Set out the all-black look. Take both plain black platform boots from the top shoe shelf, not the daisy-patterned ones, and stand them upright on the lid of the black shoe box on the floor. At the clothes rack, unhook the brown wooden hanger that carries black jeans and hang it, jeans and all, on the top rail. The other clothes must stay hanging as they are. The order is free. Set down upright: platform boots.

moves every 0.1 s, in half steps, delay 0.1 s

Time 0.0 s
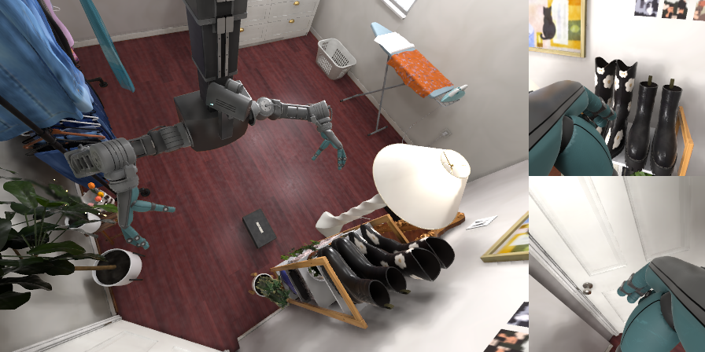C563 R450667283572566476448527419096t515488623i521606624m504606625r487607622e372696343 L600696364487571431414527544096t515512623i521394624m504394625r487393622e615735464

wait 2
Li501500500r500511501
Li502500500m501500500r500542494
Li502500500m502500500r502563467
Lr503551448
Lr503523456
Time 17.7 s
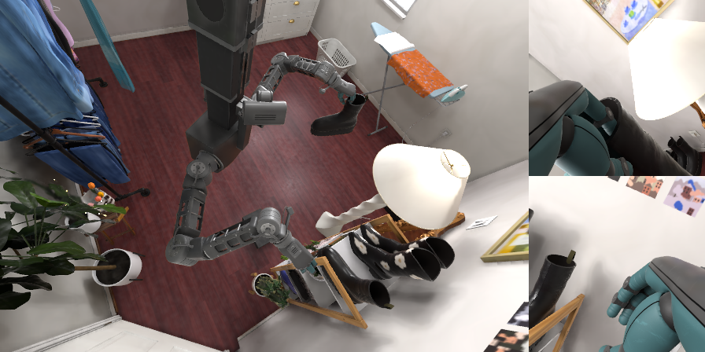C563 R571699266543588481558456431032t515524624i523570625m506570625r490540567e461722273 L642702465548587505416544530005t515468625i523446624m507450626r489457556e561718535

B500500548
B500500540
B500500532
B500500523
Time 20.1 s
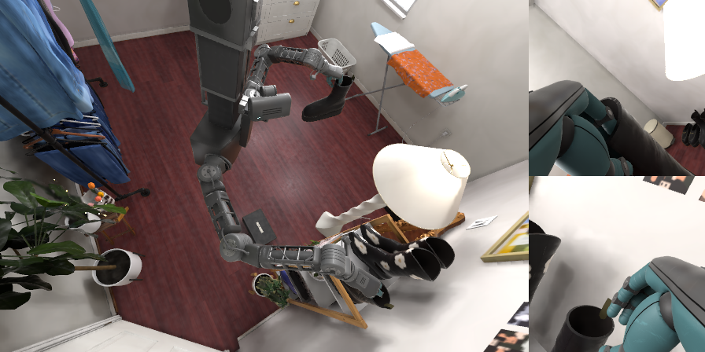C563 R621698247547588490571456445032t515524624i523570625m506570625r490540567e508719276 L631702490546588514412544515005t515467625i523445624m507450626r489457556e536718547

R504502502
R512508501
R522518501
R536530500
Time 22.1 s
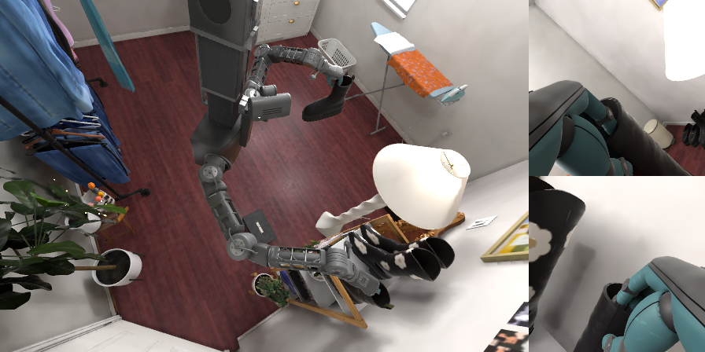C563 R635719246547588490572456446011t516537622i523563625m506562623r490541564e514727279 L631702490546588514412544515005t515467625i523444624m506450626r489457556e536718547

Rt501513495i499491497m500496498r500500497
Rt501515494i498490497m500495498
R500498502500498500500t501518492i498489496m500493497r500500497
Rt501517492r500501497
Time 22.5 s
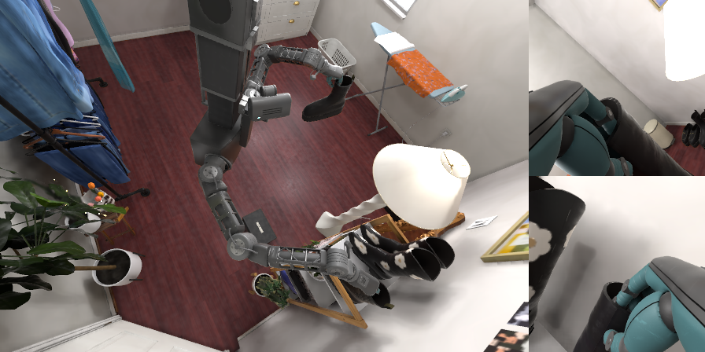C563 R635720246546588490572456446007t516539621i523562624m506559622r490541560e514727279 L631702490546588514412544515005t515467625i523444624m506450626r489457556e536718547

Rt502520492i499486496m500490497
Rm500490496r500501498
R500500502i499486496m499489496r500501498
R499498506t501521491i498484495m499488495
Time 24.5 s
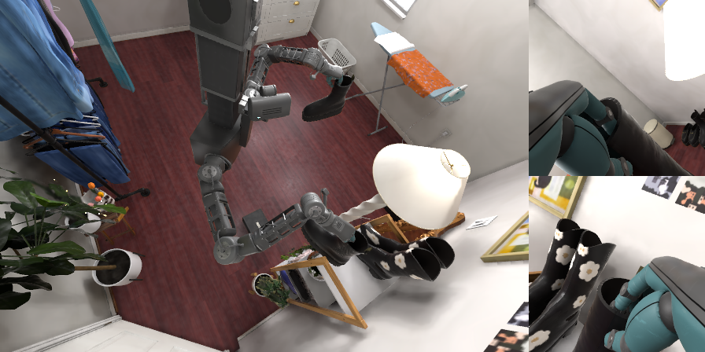C563 R610704292546588489571456444003t514539623i523556625m504557625r490543556e503723274 L631702490546588514412544515005t515467625i523444624m506450626r489457556e536718547

R457492585500502500500
R457492585
R457492585
R459492579502502500500
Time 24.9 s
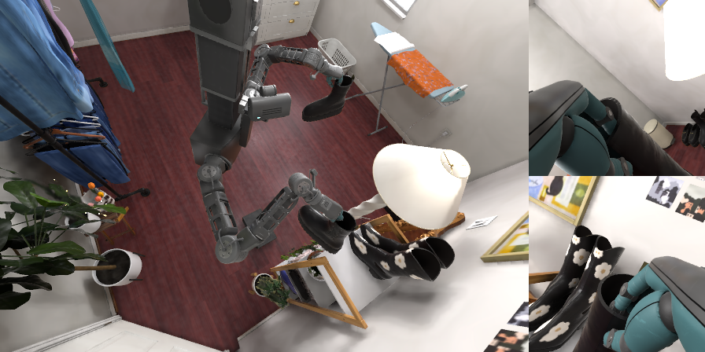C563 R600703310547588488570456444002t515539624i523556624m508556624r490543556e504721275 L631702490546588514412544515005t515467625i523444624m506450626r489457556e536718547

R465492568
R474492553
R482494538
R489494523
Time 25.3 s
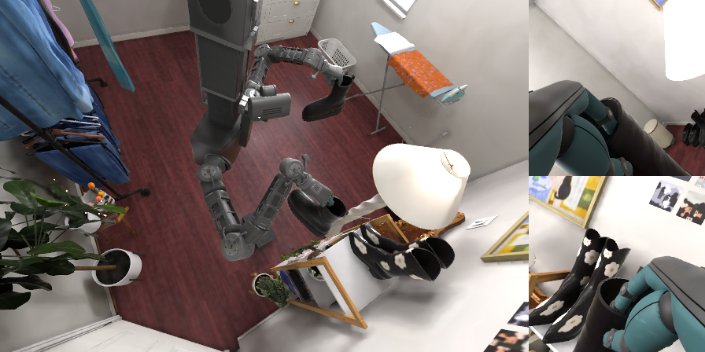C563 R593703324546588489569456443003t515539624i523556624m508557625r490543556e509718277 L631702490546588514412544515005t515467625i523444624m506450626r489457556e536718547

R495494511t505529486i498491497
hold
hold
hold
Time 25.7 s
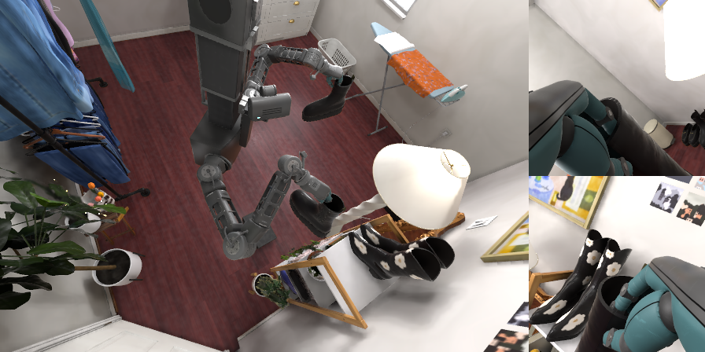C563 R592702326546588489569456443002t516539624i523556625m508556624r490543556e511717278 L631702490546588514412544515005t515467625i523444624m506450626r489457556e536718547

hold
R502496500
hold
R502494500
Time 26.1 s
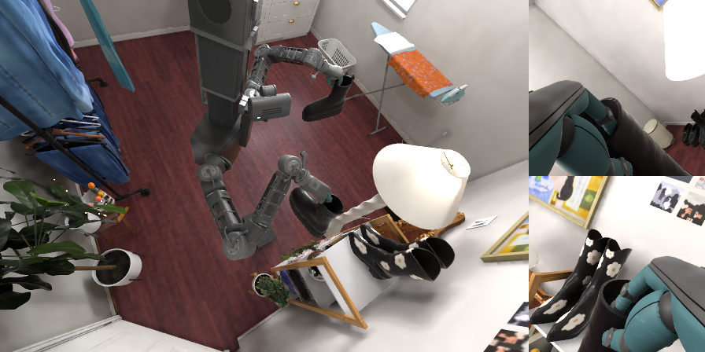C563 R592703326546588489569456443002t517539624i523557625m508556624r490543556e511717278 L631702490546588514412544515005t515467625i523444624m506450626r489457556e536718547

R502494500
hold
hold
Rm497486492 B499501496
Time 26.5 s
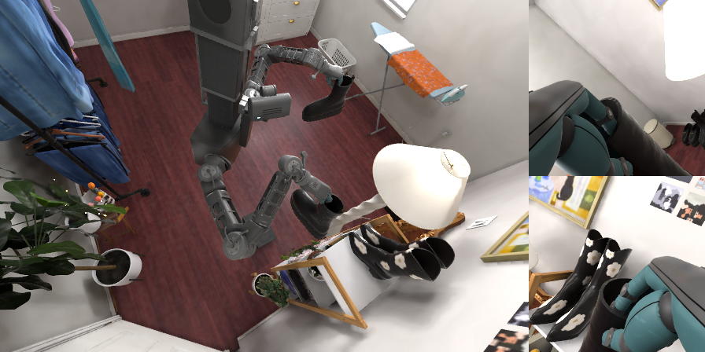C563 R592702326546588489569456443002t517539624i523557625m508556624r490543556e511717278 L631702490546588514412544515005t515467625i523444624m506450626r489457556e536718547

B497503486
B495505470
R500496500500502498500 B492507455
B488509443
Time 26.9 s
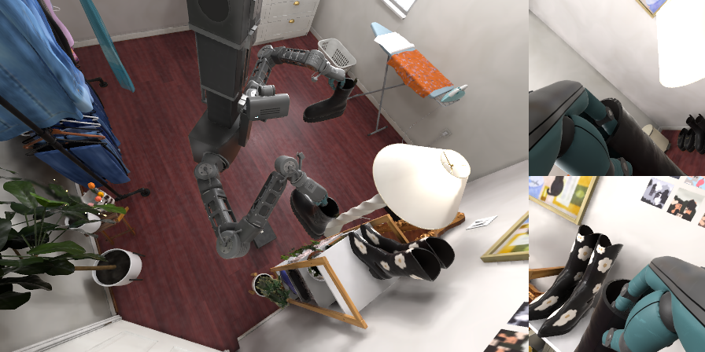C563 R586702322546588486566456439002t517539624i522557625m504555624r490543556e505717279 L634702484547588511413544521005t515467625i523444624m506450626r489457556e541718546

B486511434
Rt503529486m501487493 B485511429
B484510428
B484508431
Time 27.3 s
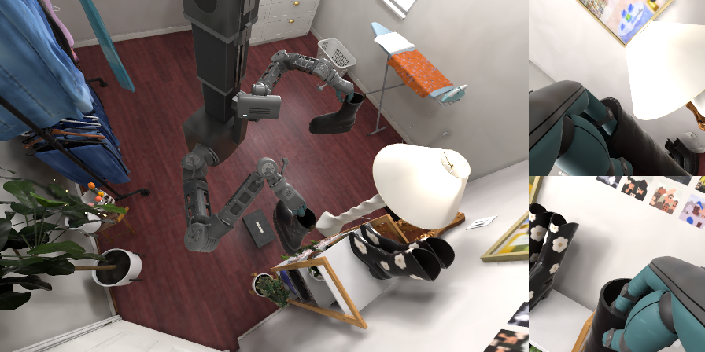C563 R562703310542588477552456427002t516539624i522557625m505555624r490543556e476718284 L641702460548588502418544537005t515467625i523445624m506450626r489457556e561718539

R500494500 B485507437
B487505447
Rt502529485m499487492 B490503460
Lt499466484i500501500 B494502475
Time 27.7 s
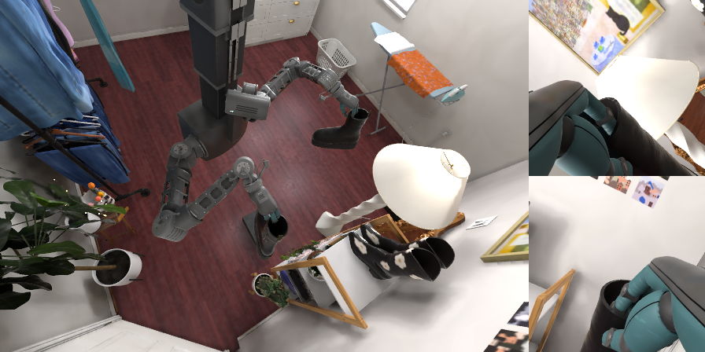C563 R538702304538588470538456419002t517539624i522557625m506555624r490543556e447717294 L642702437548588493426544551005t515467625i523445624m506450626r489457556e579718529

hold
hold
hold
Li500503499
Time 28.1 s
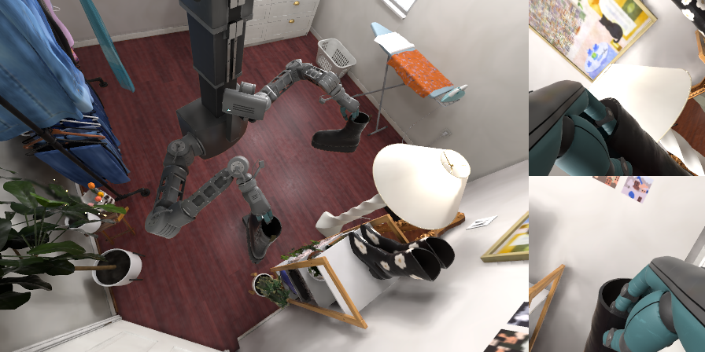C563 R534702303536588469536456418002t516539624i522557625m507556624r490543556e440717297 L642702433547588492428544553005t515467624i523444625m506450626r489457556e582718526

hold
hold
hold
R500498500 L500498500
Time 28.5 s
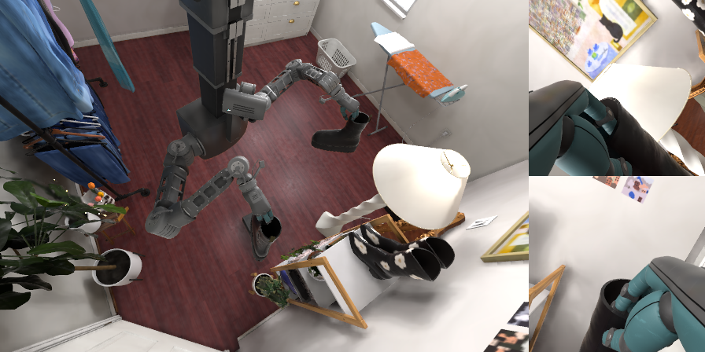C563 R534702303537588469536456418002t517539624i522557625m507556624r490543556e440717297 L642702433548588492428544553005t514467624i523444625m506450626r489457556e582718526

R502506500e502508500 L500504500e504512498
R502516500e502520500 L500514500e504524498
R500526500e500530500 L500526498e502532498
R500534500e500536500 L500536500e498534498
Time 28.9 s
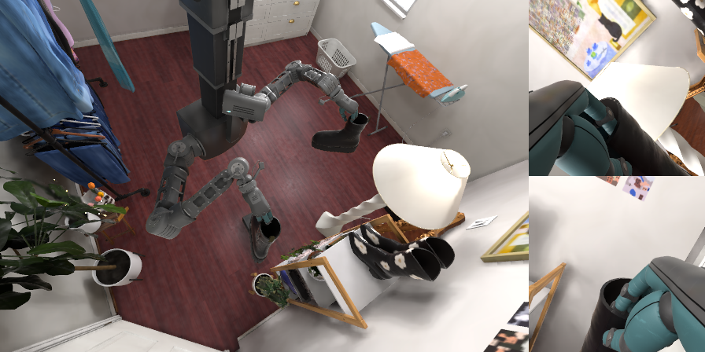C563 R534706303537588469536456418002t517539624i522557625m507556624r490543556e440720296 L642705433548588492428544553005t514467624i523444625m506450626r489457556e582720526

R500542500e498542500 L500542500e496538502
R500544500t501528485i500491496m498486492e498542500 L500542500e494538505
R500536500e500538500 L500536500e498538500
R500536500e500538500 L502536500e500540500
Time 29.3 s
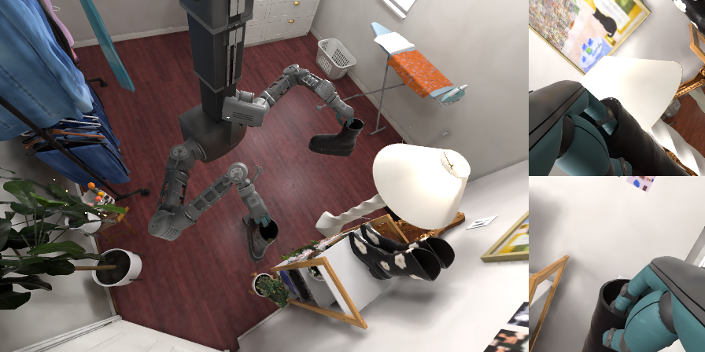C563 R534714303537588469536456418002t517539623i523557625m506556624r490543556e440729296 L642714433547588492428544553005t514467624i523444625m506450626r489457556e581728527

R502534500e500536500 L502534500e502540498
R502536500i499493498e500538500 L500534500e500538500
R500534500e502536500 L500534500e500538500
R500526500e502532500 L500528500e504536498
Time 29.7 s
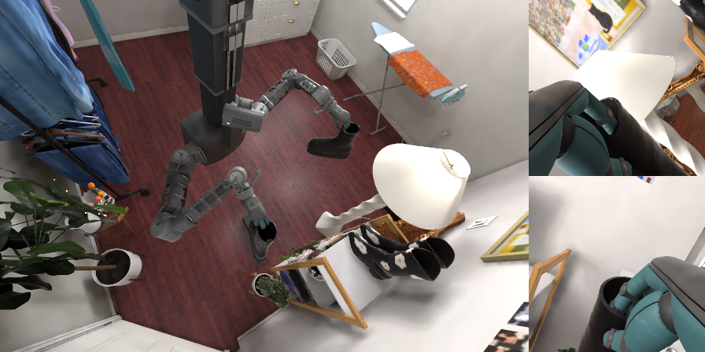C563 R534724303537588469536456418002t516539623i524557625m504556624r490543556e440737296 L642724433547588492428544553005t514467624i523444625m506450626r489457556e581736527

R500522500e502526502 L500522500e504532496
R502528500e502532502 L502530500e502536498
R502538500e500540500 L502538500t501466484e502542498
R500538500e500540500 L500536500e502542498
